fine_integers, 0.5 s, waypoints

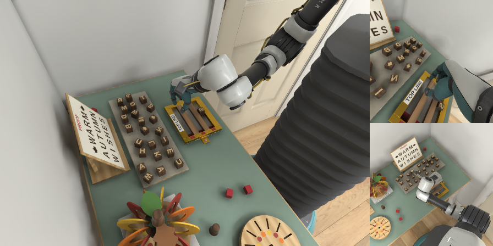R 324 -417 66, 9 -1 -100, -16 -99 0, 15, tips 15 26 124, 15 68 125, 7 44 73, -10 40 65, -21 39 59. Base. Camera 707 -90 597, -50 -38 -78, -68 73 8
32445,-41681,6556,31257,-2545,1358,1485,1477,2600,12442,1502,6793,12502,665,4376,7349,-990,3973,6526,-2114,3932,5918,0,0,0

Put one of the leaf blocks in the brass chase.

39791,-46043,6356,31278,282,2718,1483,1477,2648,12464,1481,6826,12593,663,4369,7447,-995,3988,6561,-2099,3985,5846,8,8,1
